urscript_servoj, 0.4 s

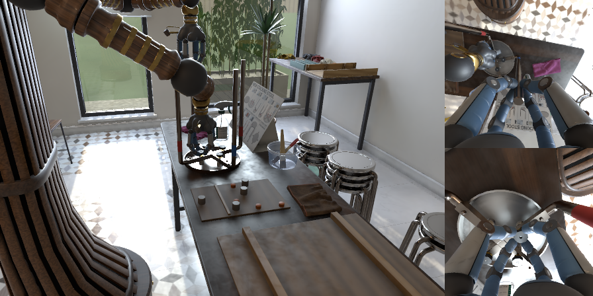R joints 6 58 -101 78 60 -74 -36, 576 138 69, 0 0 -100, -42 91 0, 24, tips 0 -20 175, 25 -3 176, -2 23 176, -19 1 175. L joints 66 85 -90 122 86 -93 21, 571 314 423, 0 0 -100, -82 57 0, 14, tips 0 16 179, 17 0 179, 0 -17 180, -17 0 179. Torso joints 501. Base. Camera 301 -1199 685, 24 88 -40, 96 -26 1
servoj([0.1108, 1.0138, -1.7602, 1.3562, 1.0390, -1.2951, -0.6301]) # right
rq_move(224) # right
set_thumb([0.000, -0.020, 0.175]) # right
set_index([0.025, -0.003, 0.176]) # right
set_middle([-0.002, 0.023, 0.176]) # right
set_ring([-0.019, 0.001, 0.175]) # right
servoj([1.1466, 1.4852, -1.5628, 2.1278, 1.4995, -1.6253, 0.3680]) # left
rq_move(237) # left
set_thumb([0.000, 0.016, 0.179]) # left
set_index([0.017, 0.000, 0.179]) # left
set_middle([0.000, -0.017, 0.180]) # left
set_ring([-0.017, 0.000, 0.179]) # left
set_torso([0.501])
set_base([0.000, 0.000, 0.0000])

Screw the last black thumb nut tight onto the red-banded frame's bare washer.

servoj([0.1302, 0.9582, -1.6935, 1.3692, 0.9726, -1.3495, -0.1476]) # right
rq_move(243) # right
set_thumb([0.000, -0.016, 0.173]) # right
set_index([0.007, 0.003, 0.167]) # right
set_middle([0.002, 0.007, 0.168]) # right
set_ring([-0.007, 0.002, 0.168]) # right
servoj([1.1458, 1.4866, -1.5610, 2.1277, 1.5022, -1.6267, 0.3695]) # left
rq_move(255) # left
set_thumb([-0.002, 0.004, 0.172]) # left
set_index([0.004, -0.001, 0.172]) # left
set_middle([-0.003, 0.000, 0.171]) # left
set_ring([0.001, 0.000, 0.169]) # left
set_torso([0.500])
set_base([0.000, 0.000, 0.0002])
